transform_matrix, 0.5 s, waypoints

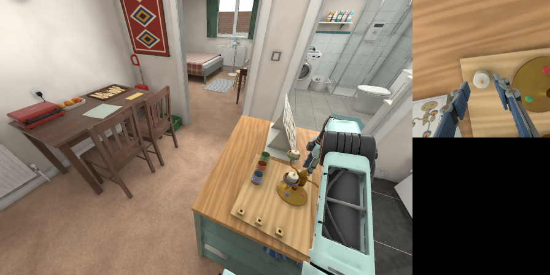R 696 -103 876, 0 -1 -100, -100 -5 0, 49. Base. Camera -3 171 1509, 71 33 -63, 42 -91 0
matrix: 0.052 -0.999 -0.001 0.696 -0.999 -0.052 -0.009 -0.103 0.009 0.002 -1.000 0.876; gripper: 0.049
base: 0.000 0.000 0.000

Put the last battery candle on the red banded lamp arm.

matrix: 0.060 -0.998 -0.004 0.695 -0.998 -0.060 -0.009 -0.102 0.009 0.004 -1.000 0.843
